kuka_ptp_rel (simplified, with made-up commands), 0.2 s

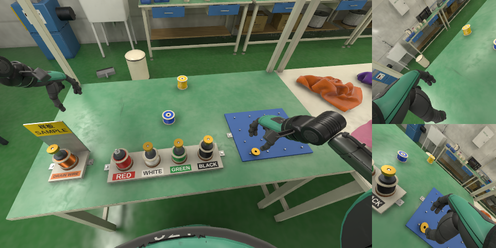R joints -26 49 13 133 38 -64 20, 367 -302 101, 0 1 -100, 99 11 0, 44, tips 15 17 124, 24 76 125, 6 76 125, -10 41 66, -21 39 59. L joints 46 54 -36 84 65 -62 -2, 585 343 169, 1 -1 -100, -96 29 -1, 74, tips 15 -2 125, 23 -91 125, 7 -91 125, -10 -40 66, -22 -39 59. Torso joints 337. Base. Head -8 49. Camera 95 -11 569, 62 -9 -78, -13 -99 1

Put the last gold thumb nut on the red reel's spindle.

R: PTP_REL {A1 -0.96, A2 -1.81, A3 -2.26, A4 -5.13, A5 -1.58, A6 5.65, A7 -2.66}
R: GRIP(44.4)
L: GRIP(73.9)
